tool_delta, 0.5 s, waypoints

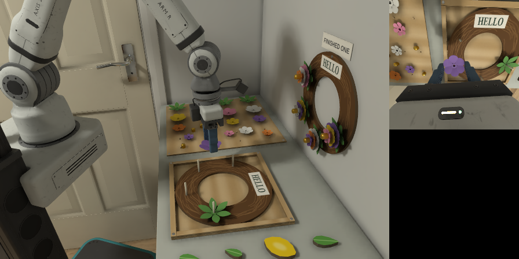R 9 416 657, 1 100 0, 20 0 -98, 51. Base. Camera 499, -4 50 87, 100 8 0

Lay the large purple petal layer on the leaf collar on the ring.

R477647499499499514498 B500500500
